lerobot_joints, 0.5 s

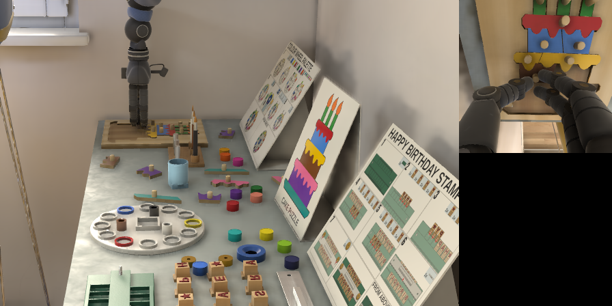R joints 81 -15 -116 90 -67 -8 -68, 500 313 40, -1 -2 -100, -13 -99 2, 3, tips 0 -15 176, 15 13 179, -15 8 177. Torso joints 823. Camera 292 -1867 648, 21 93 -31, 98 -21 2
{"j1.pos": 81.2, "j2.pos": -14.7, "j3.pos": -115.6, "j4.pos": 89.7, "j5.pos": -67.5, "j6.pos": -8.0, "j7.pos": -67.7, "grip.pos": 2, "thumb_x.pos": 0.0, "thumb_y.pos": -14.7, "thumb_z.pos": 176.2, "index_x.pos": 15.2, "index_y.pos": 13.4, "index_z.pos": 178.7, "middle_x.pos": -15.2, "middle_y.pos": 7.5, "middle_z.pos": 176.9, "t1.pos": 823.4}

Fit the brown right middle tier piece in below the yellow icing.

{"j1.pos": 81.2, "j2.pos": -14.7, "j3.pos": -115.6, "j4.pos": 89.7, "j5.pos": -67.4, "j6.pos": -8.0, "j7.pos": -67.7, "grip.pos": 10, "thumb_x.pos": 0.0, "thumb_y.pos": -20.3, "thumb_z.pos": 176.3, "index_x.pos": 15.2, "index_y.pos": 18.5, "index_z.pos": 178.6, "middle_x.pos": -15.2, "middle_y.pos": 18.0, "middle_z.pos": 177.9, "t1.pos": 823.4}
